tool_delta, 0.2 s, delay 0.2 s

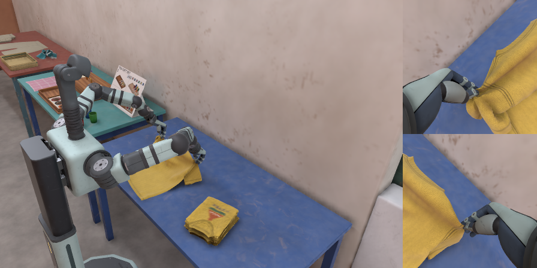R -15 1015 1437, -20 98 8, 72 9 68, 0, tips 11 42 104, 19 42 105, 4 38 105, -11 38 102. L -220 1015 1678, 4 98 -22, -79 -10 -60, 0, tips 16 -38 104, 19 -46 106, 4 -39 105, -10 -38 102. Base. Camera 1151, 1 51 86, 100 -2 0

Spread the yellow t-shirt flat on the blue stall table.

R489558540495501499500t508537474i495473484m501489493r500500500 L489442539504500501500t504463474i496527485m501511492r500500500 B500500500
